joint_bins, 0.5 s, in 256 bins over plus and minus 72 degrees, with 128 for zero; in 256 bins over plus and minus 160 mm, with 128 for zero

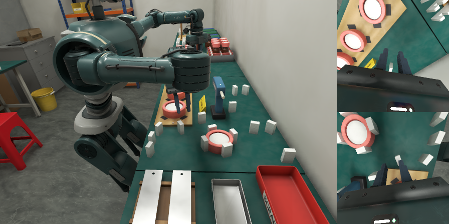R joints 91 20 -99 123 85 -99 -2, 315 -79 108, 9 -28 -96, -96 -27 -1, 30. L joints 112 78 -106 116 -83 92 -22, 382 359 186, 2 -1 -100, 87 50 1, 25. Torso joints 372. Base. Camera 351 -745 513, -12 84 -52, 99 9 -8

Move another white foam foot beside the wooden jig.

126 157 135 100 134 145 140 70 129 128 128 128 129 129 128 58 125 128 128 128
